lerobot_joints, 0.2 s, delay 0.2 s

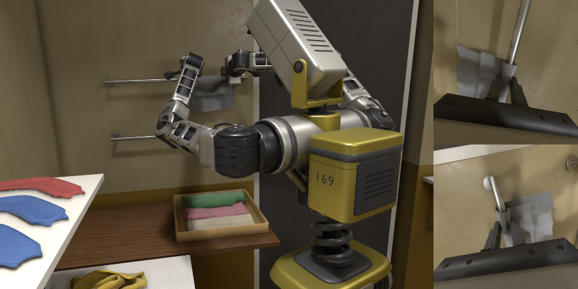R joints 130 17 -110 80 54 -75 -4, 643 -122 553, 92 -29 -25, -24 9 -97, 21. L joints 88 6 -40 66 29 -65 -66, 700 36 553, 93 -28 -25, 24 -8 97, 20. Torso joints 487. Base. Camera -470 558 571, 85 -47 -23, -49 -87 -3
{"right_j1.pos": 129.7, "right_j2.pos": 17.3, "right_j3.pos": -110.3, "right_j4.pos": 80.3, "right_j5.pos": 53.5, "right_j6.pos": -74.6, "right_j7.pos": -4.5, "right_grip.pos": 19, "left_j1.pos": 88.2, "left_j2.pos": 6.4, "left_j3.pos": -40.0, "left_j4.pos": 66.3, "left_j5.pos": 28.8, "left_j6.pos": -64.6, "left_j7.pos": -66.0, "left_grip.pos": 18, "t1.pos": 486.7, "forward.pos": 0.0, "left.pos": 0.0, "turn_left.pos": 0.0}

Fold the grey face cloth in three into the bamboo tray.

{"right_j1.pos": 130.3, "right_j2.pos": 17.4, "right_j3.pos": -109.8, "right_j4.pos": 81.6, "right_j5.pos": 54.3, "right_j6.pos": -75.7, "right_j7.pos": -4.4, "right_grip.pos": 15, "left_j1.pos": 87.7, "left_j2.pos": 7.3, "left_j3.pos": -39.9, "left_j4.pos": 68.7, "left_j5.pos": 28.9, "left_j6.pos": -66.0, "left_j7.pos": -65.5, "left_grip.pos": 16, "t1.pos": 486.7, "forward.pos": -0.2, "left.pos": 0.0, "turn_left.pos": 0.0}
